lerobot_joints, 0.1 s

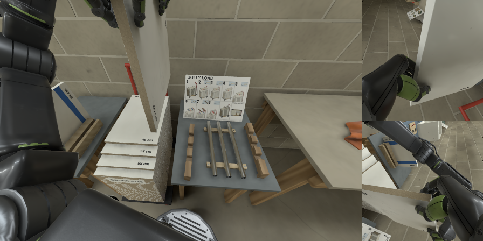R joints 137 1 -73 84 108 -61 -22, 319 205 606, 66 21 -72, -30 95 0, 13, tips 16 34 124, 22 62 125, 4 62 125, -12 62 122, -28 60 109. L joints 118 49 -63 79 96 -85 -50, 537 274 606, 66 19 -73, -29 96 -1, 13, tips 16 -31 124, 21 -59 126, 4 -60 125, -12 -59 121, -28 -56 109. Torso joints 363. Base. Head 21 46. Camera 100 29 633, 65 25 -72, 35 -94 0
{"right_j1.pos": 137.5, "right_j2.pos": 1.3, "right_j3.pos": -73.0, "right_j4.pos": 83.8, "right_j5.pos": 107.6, "right_j6.pos": -60.8, "right_j7.pos": -22.0, "right_grip.pos": 14, "right_thumb_x.pos": 15.9, "right_thumb_y.pos": 33.9, "right_thumb_z.pos": 123.7, "right_index_x.pos": 22.3, "right_index_y.pos": 61.7, "right_index_z.pos": 125.0, "right_middle_x.pos": 4.4, "right_middle_y.pos": 62.4, "right_middle_z.pos": 124.8, "right_ring_x.pos": -12.1, "right_ring_y.pos": 62.4, "right_ring_z.pos": 121.6, "right_little_x.pos": -27.8, "right_little_y.pos": 59.6, "right_little_z.pos": 109.2, "left_j1.pos": 117.9, "left_j2.pos": 49.0, "left_j3.pos": -62.9, "left_j4.pos": 78.8, "left_j5.pos": 96.0, "left_j6.pos": -85.2, "left_j7.pos": -50.4, "left_grip.pos": 14, "left_thumb_x.pos": 15.9, "left_thumb_y.pos": -31.3, "left_thumb_z.pos": 124.1, "left_index_x.pos": 21.1, "left_index_y.pos": -59.3, "left_index_z.pos": 125.7, "left_middle_x.pos": 4.3, "left_middle_y.pos": -59.9, "left_middle_z.pos": 125.4, "left_ring_x.pos": -11.8, "left_ring_y.pos": -59.3, "left_ring_z.pos": 121.4, "left_little_x.pos": -27.7, "left_little_y.pos": -55.7, "left_little_z.pos": 108.9, "t1.pos": 363.0, "forward.pos": 0.0, "left.pos": 0.0, "turn_left.pos": 0.0, "pan.pos": 20.7, "tilt.pos": 45.8}

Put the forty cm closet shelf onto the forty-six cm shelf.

{"right_j1.pos": 137.7, "right_j2.pos": 1.3, "right_j3.pos": -72.9, "right_j4.pos": 83.8, "right_j5.pos": 107.6, "right_j6.pos": -60.8, "right_j7.pos": -21.6, "right_grip.pos": 0, "right_thumb_x.pos": 18.5, "right_thumb_y.pos": 64.5, "right_thumb_z.pos": 109.4, "right_index_x.pos": 20.8, "right_index_y.pos": 46.7, "right_index_z.pos": 119.0, "right_middle_x.pos": 4.8, "right_middle_y.pos": 54.1, "right_middle_z.pos": 121.3, "right_ring_x.pos": -12.0, "right_ring_y.pos": 55.4, "right_ring_z.pos": 119.0, "right_little_x.pos": -27.8, "right_little_y.pos": 59.6, "right_little_z.pos": 109.3, "left_j1.pos": 118.2, "left_j2.pos": 49.0, "left_j3.pos": -62.8, "left_j4.pos": 78.8, "left_j5.pos": 95.9, "left_j6.pos": -85.3, "left_j7.pos": -50.2, "left_grip.pos": 0, "left_thumb_x.pos": 15.9, "left_thumb_y.pos": -63.3, "left_thumb_z.pos": 110.1, "left_index_x.pos": 20.1, "left_index_y.pos": -41.6, "left_index_z.pos": 118.3, "left_middle_x.pos": 4.5, "left_middle_y.pos": -52.8, "left_middle_z.pos": 122.3, "left_ring_x.pos": -11.8, "left_ring_y.pos": -53.2, "left_ring_z.pos": 118.3, "left_little_x.pos": -27.6, "left_little_y.pos": -56.5, "left_little_z.pos": 108.9, "t1.pos": 363.3, "forward.pos": 8.2, "left.pos": -20.4, "turn_left.pos": 0.0, "pan.pos": 20.6, "tilt.pos": 45.8}
